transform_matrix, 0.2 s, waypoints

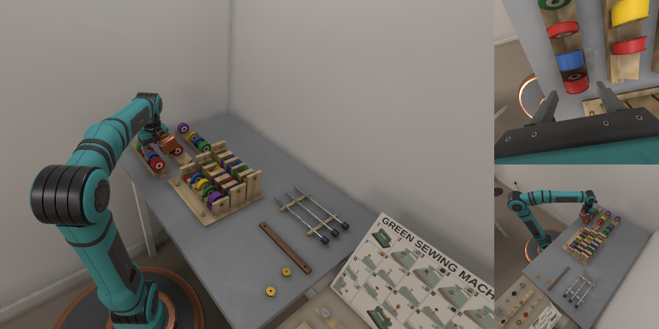R 181 449 94, 0 0 -100, 92 39 0, 72. Camera 246 -585 811, 24 76 -61, 96 -26 6
matrix: -0.388 0.921 0.002 0.181 0.921 0.388 0.000 0.449 -0.001 0.002 -1.000 0.094; gripper: 0.072

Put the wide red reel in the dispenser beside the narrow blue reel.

matrix: -0.389 0.921 0.003 0.181 0.921 0.389 0.000 0.448 -0.002 0.003 -1.000 0.081
